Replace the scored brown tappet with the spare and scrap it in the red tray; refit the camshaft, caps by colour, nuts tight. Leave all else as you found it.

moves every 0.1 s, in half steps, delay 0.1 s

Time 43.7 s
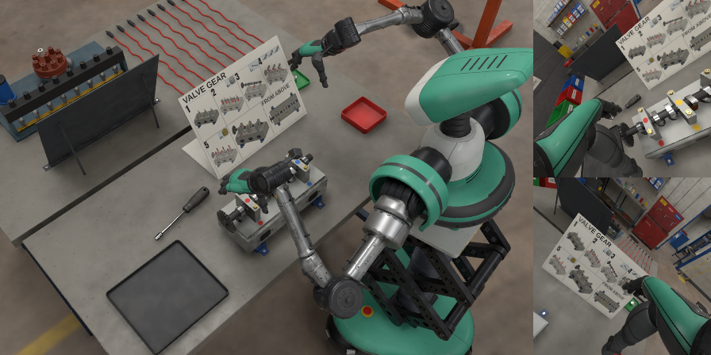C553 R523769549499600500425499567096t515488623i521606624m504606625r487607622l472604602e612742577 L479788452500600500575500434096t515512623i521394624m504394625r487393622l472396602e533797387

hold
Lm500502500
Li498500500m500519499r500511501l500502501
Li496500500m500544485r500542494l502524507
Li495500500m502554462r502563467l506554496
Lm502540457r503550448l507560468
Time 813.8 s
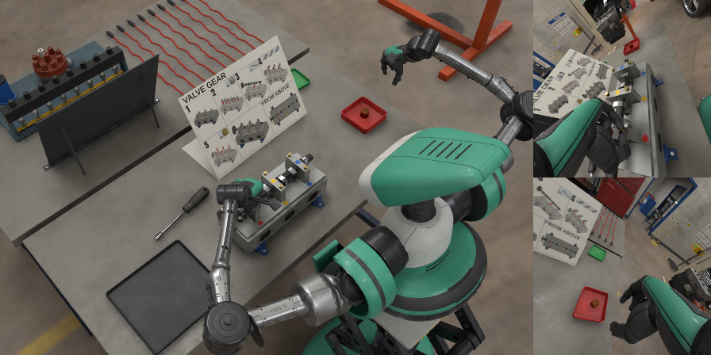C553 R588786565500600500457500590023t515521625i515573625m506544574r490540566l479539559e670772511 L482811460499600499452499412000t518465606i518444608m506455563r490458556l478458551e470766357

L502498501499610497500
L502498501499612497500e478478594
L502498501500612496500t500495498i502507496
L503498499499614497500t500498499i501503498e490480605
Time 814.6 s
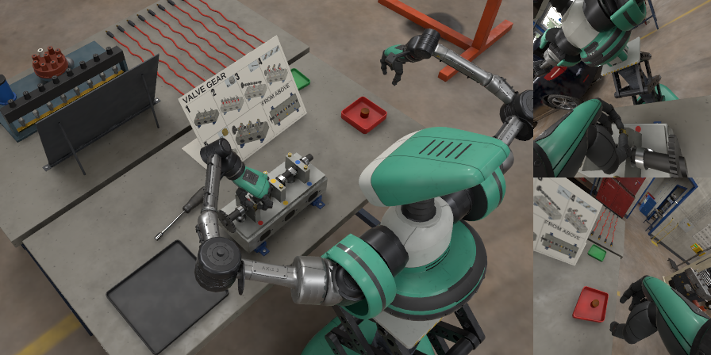C553 R588787566500600500457500590023t515521625i515573625m506544574r490540566l479539559e670772511 L483811460500600500404500529002t518466606i518442608m506455563r490458556l478458551e465760389

L498500499500420500500t500505501i499496500e502504432
L496498499500394500500t500504500m500500501
L498498499500388500500t500500499i500497500m500501505r500502503l500501501
L498498499500388500500i500498500e518516400
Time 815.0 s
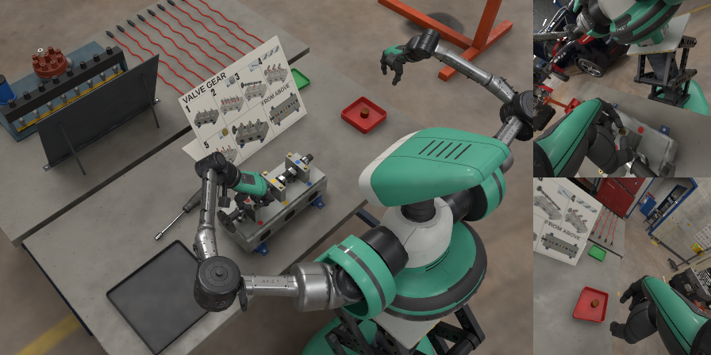C553 R588786565500600500457500590023t515521625i515573625m506544574r490540566l479539559e670772511 L482811460499600500407499462008t518470606i518438608m506456565r490458556l478458551e466763372

L498498499501388498500t500499500m500501504l500501501
L501498498501390498500m500500503r500500502l501503503
L501498498500394500500m500500504r500499504l501502505
L499498497502398501500m500500504r500499504l501500504
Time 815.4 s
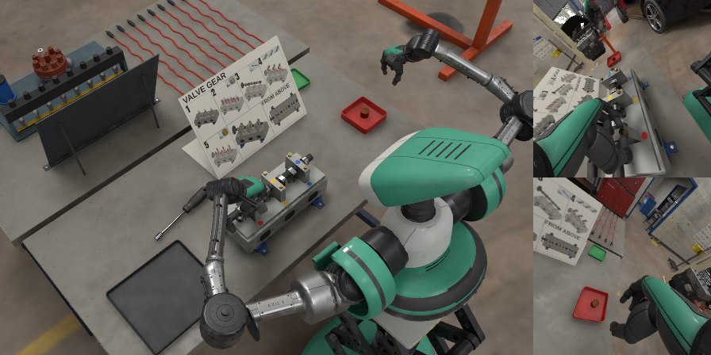C553 R588786565500600500457500590023t515521625i515573625m506544574r490540566l479539559e670772511 L482811460500600499454499411007t518469606i518437608m506457569r490459559l478461553e469766358

L501498498502402501500m500500504r500500504l501500502
L501500498500402500500r500500502l500500502e505494491
L501500498500400500500r500500502
L501500498499398502500r500500502l500500502
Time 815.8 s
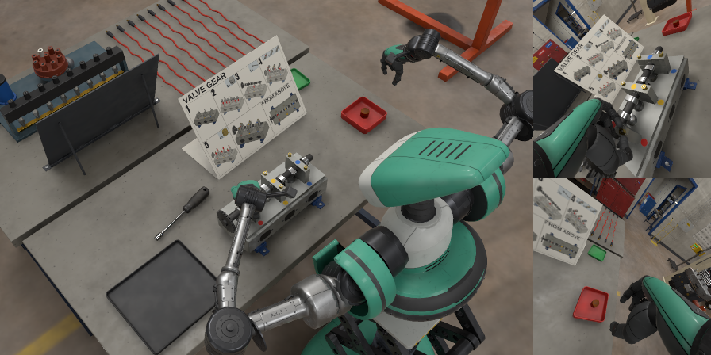C553 R588786565500600500457500590023t515521625i515573625m506544574r490540566l479539559e670772511 L482811459501600499534499406007t518469606i518437608m506457574r490459564l478461558e471767353

L501500498499394502500e484438571
L501500498499390502500r500501501l501500501
L501498498497388503500
L503500499497386503500e497432627
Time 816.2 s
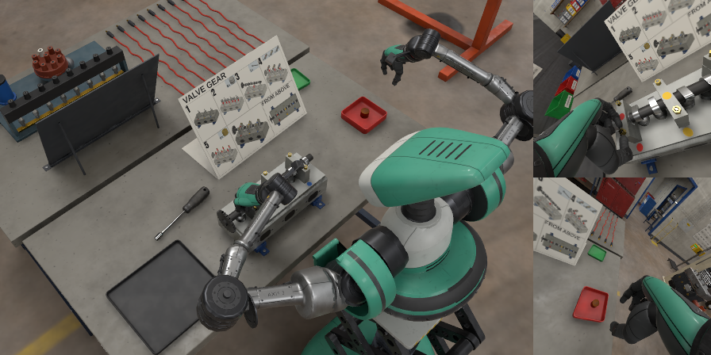C553 R588786565500600500457500590023t515521625i515573625m506544574r490540566l479539559e670772511 L482811459501600501586500450007t518469606i518437608m506457574r490460566l479461559e469757364

L504500500497388501500l500500501
L504500500497388501500t499497501i500504500e517456613
L504500500496388500500t499495501i500505500e530448601
L504498500496388500500t500496500i501505500e538448587
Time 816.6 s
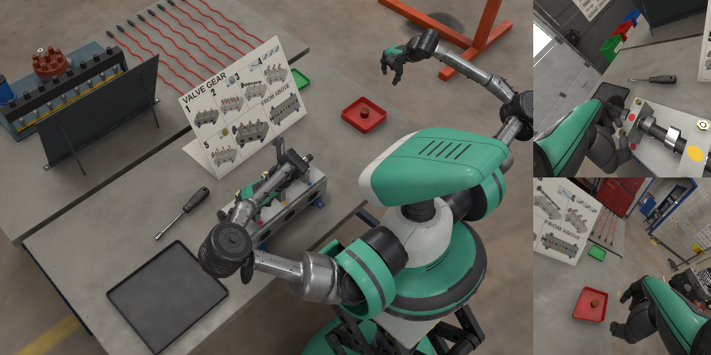C553 R588787565500600500457500590023t515521625i515573625m506544574r490540566l479539559e670772511 L483811459500600501596499529005t517468607i518439608m506457574r490460566l479461560e470746389

L504498500497388501500t500501499i500505500e539456572
L503500499497398501500t501503499i501505500e537466556
L502498501498438499500t500501499i500501499
L502498501498478499500t501497499i501503498m500500499r500500499l500500498
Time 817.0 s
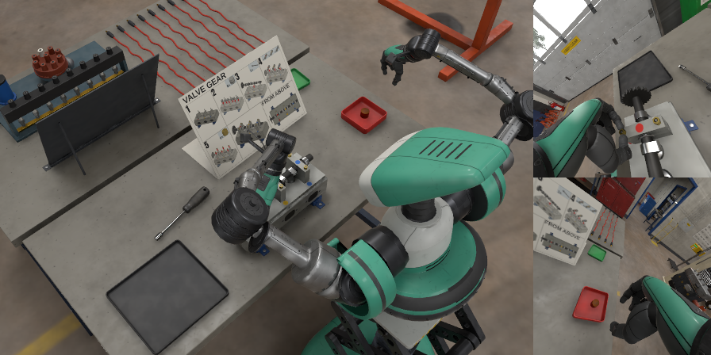C553 R588787565500600500457500590023t515521625i515573625m506544574r490540566l479539559e670772511 L484811459500600500547500588003t518468606i519443608m506457574r490460566l479461560e479736405

Lt501493497i501505496m500500497r500500497l501500497
Lt501493497i501506496
Lt500493497i501508496m500500497r500500497l501499497
Lt500497500i501505498m500500497r500500497
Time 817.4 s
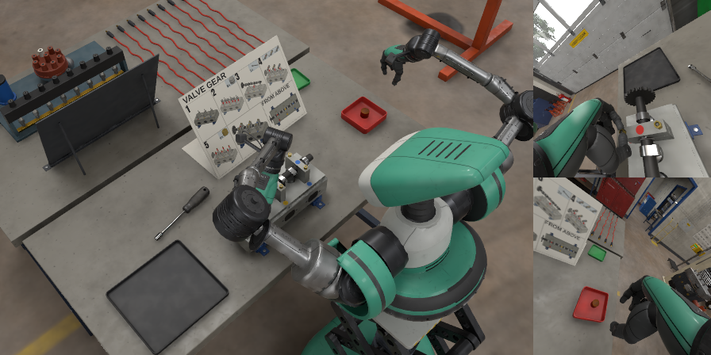C553 R588786565500600500457500590023t515521625i515573625m506544574r490540566l479539559e670772511 L484811459500600499546501589000t518465605i519444608m506456571r490460563l479461557e479736405

L500500500501528498500m500500497l500500498e502490488
L498500499501572498500t500497499m500500497r500500497l500500498
L497498497500602500500t500496498i501506497m500500497l500500498
L496500499500610500500t500495497i501507496m500500497r500499497l500499498e485500430
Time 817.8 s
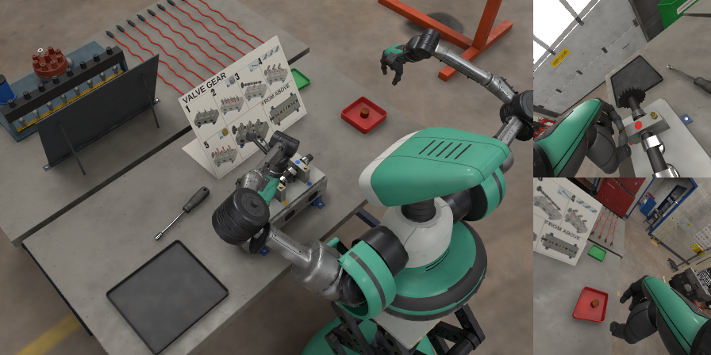C553 R588786565500600500457500590023t515521625i515573625m506544574r490540566l479539559e670772511 L483811459500600499573500568000t518465606i519444608m506456567r490460560l479460554e479735402

L496500499501612498500t500494497i501507496m500500497l500499498
L498500499501612498500t500493496i501508495m500499498r500499498e468542398
L497500501503612499500t500491496i502509495m500499498r500499499l500499499e461576387
L497500501503610499500i502510494r500499499l500499499
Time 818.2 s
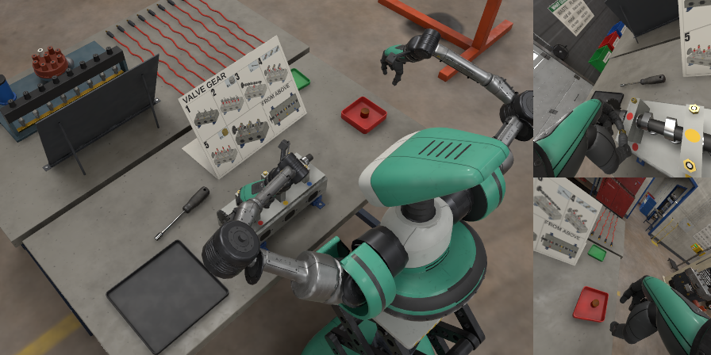C553 R588786566500600500457500590023t515521625i515573625m506544574r490540566l479539559e670772511 L482811459501600499600499492000t518465605i519444608m506456564r490459557l478459552e474738385

L499500502502610501500r500499499e484602383
L499500502502610501500t501489495i502511493r500499499
L499500502501608498500r499499499
L499500502501604498500
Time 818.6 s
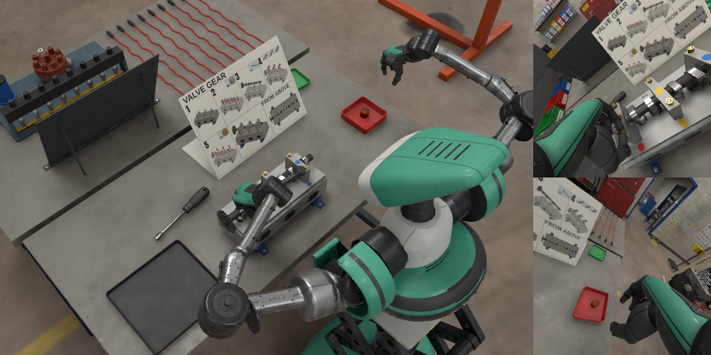C553 R587786565500600500457500590023t515521625i515573625m506544574r490540566l479539559e670772511 L482811459500600499554499416000t518465606i519444608m506455563r490458556l478458551e470762357

L501500503503602499500
L501500503503598499500
L502500501501598498500
L502500501501600498500
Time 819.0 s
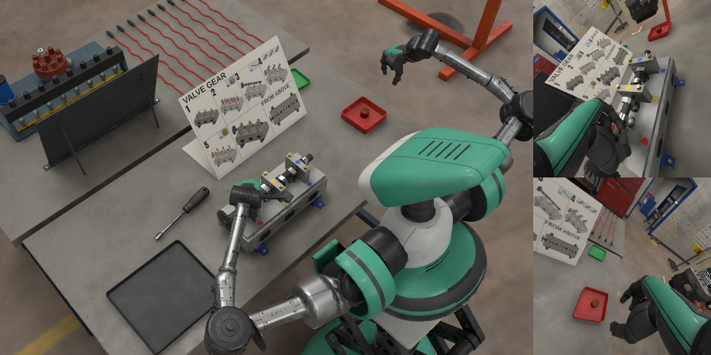C553 R588786565500600500457500590023t515521625i515573625m506544574r490540566l479539559e670772511 L482811460499600499483499401000t518464606i519444608m506455563r489458556l478458551e471768353

L502500501501604498500
L502500501501608498500
L504500501501612498500e476474587
L504500500501612498500t498491495i502511493r500499500
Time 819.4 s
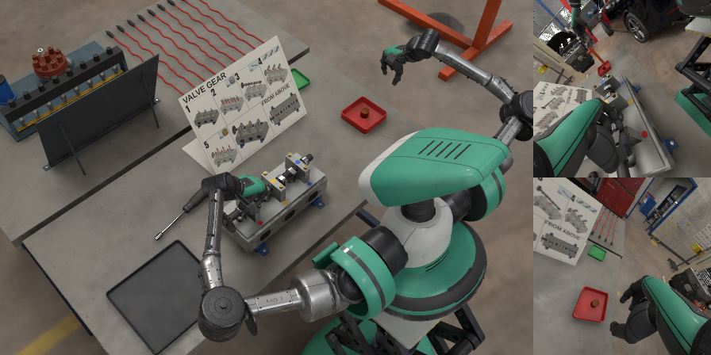C553 R588786565500600500457500590023t515521625i515573625m506544574r490540566l479539559e670772511 L482811460500600500425499434000t520464606i518443608m506455563r489458556l478458551e468765361

L503500499500612500500t498490495i503513493
L503500499500612500500e492484602
L502500501500604500500t499492496i502509494
L502502501498560499500t500497499i501503498
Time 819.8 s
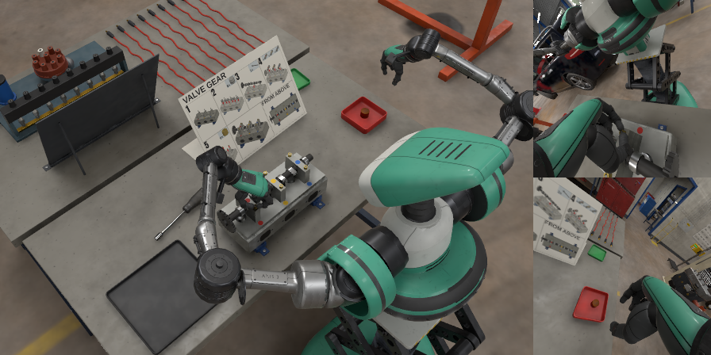C553 R588786565500600500457500590023t515521625i515573625m506544574r490540566l479539559e670772511 L483810460501600501402500519000t520465606i518444609m506455563r490457556l478458551e465761386

L500502500497506501500t500501500i500499500
L498500499499450504500i499498500e501500458
L496500499499418502500t499502500i499497500
L499500497500438500500t500503501i500497500
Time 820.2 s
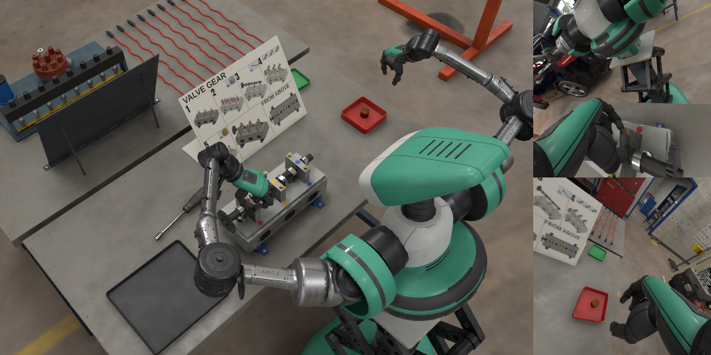C553 R588787566500600500457500590023t515521625i515573625m506544574r490540566l479539559e670772511 L483811460500600500400500503002t520466606i518442609m506455563r490457556l478458551e465761385

L501500498500474500500t500505501i499496500
Lt499502500i499496500m500501504r500501502l500501501
Li500497499m500501506r500502506l501502505
L498500499500494500500t498499499m500500506r500501504l500501503
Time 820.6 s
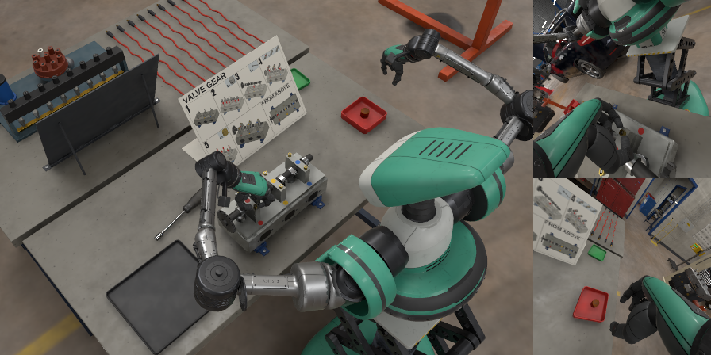C553 R588787566500600500457500590023t515521625i515573625m506544574r490540566l479539559e670772511 L483811460500600499401500483008t519470607i518437608m506456566r490458558l478459553e465762378

L498500499500464500500m500500506r501503504l501501505e505500470
L498500499500432500500m500500505r500502504l501501504
L499498497502414501500m500500504
L499498497502410501500r500500502l500500502
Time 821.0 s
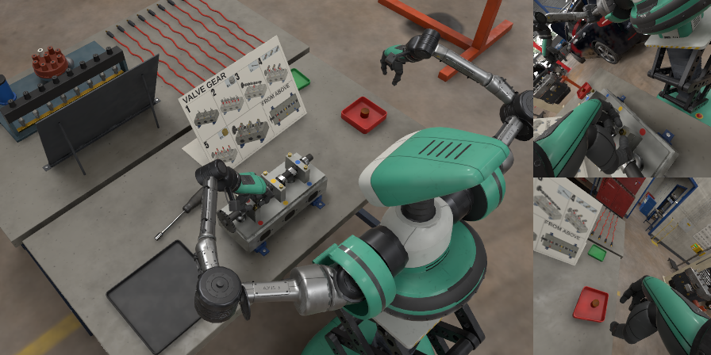C553 R588786565500600500457500590023t515521625i515573625m506544574r490540566l479539559e670772511 L483811460500600499417499444007t518469606i518436608m506456573r490461564l479461558e467764367

L499498497500412500500r500499502
L498498499500418500500t500497500i500503500l500500501e520512446
L500498500502450501500t500495500i500505500
L500498500502486501500
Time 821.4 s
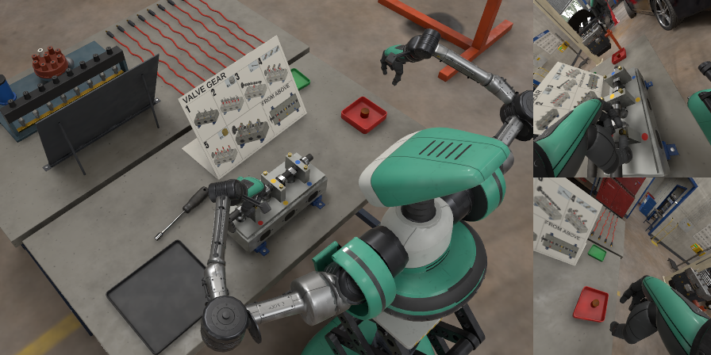C553 R588786565500600500457500590023t515521625i515573625m506544574r490540566l479539559e670772511 L482811460500600500457500410005t518468606i518438608m506456574r490460566l478461559e470766357

L500502500500502500500i501505500
L499502502500510500500t500503500i501505500
L502500501500536500500i501505500
L502500501498562499500t500500499i500502499
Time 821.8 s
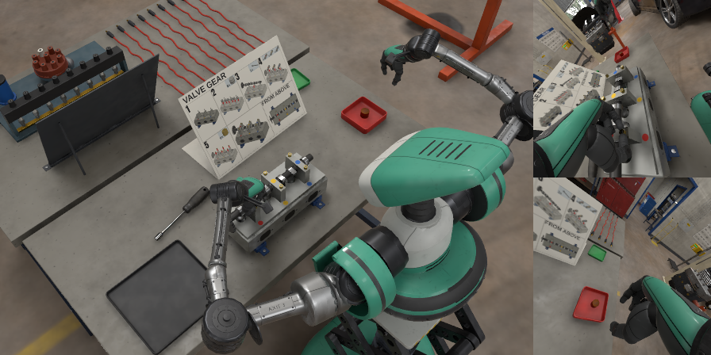C553 R588786565500600500457500590023t515521625i515573625m506544574r490540566l479539559e670772511 L482811460500600500453500412002t518467606i519443608m506456574r490460566l478461560e470766356

L502500501498576499500t501493497i501506496m500500498r500500498l501500498
L500500500500572500500t501491496i501507494e486482555
L500498500503540499500t500495498i501504497
L501498498500506500500t499500500i500498499m500500501r500500501l500500501
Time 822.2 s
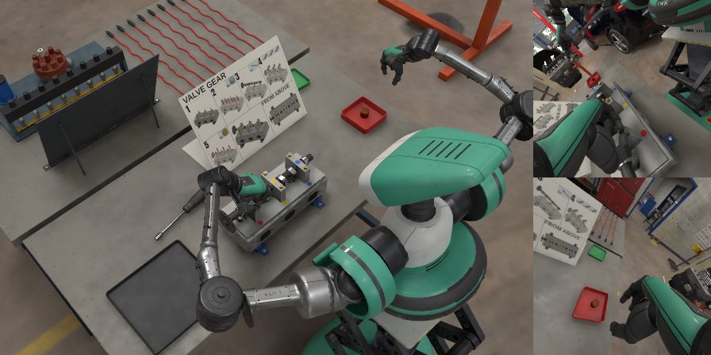C553 R588787566500600500457500590023t515521625i515573625m506544574r490540566l479539559e670772511 L483811460500600500416500446001t519465606i519444608m507456572r490460564l479461558e467763367

L501498498500492500500t499504502i499494500m500500502r500500502
L500500500500492500500i499493500
Lt499503501l500500501
Lt500501499i500498500
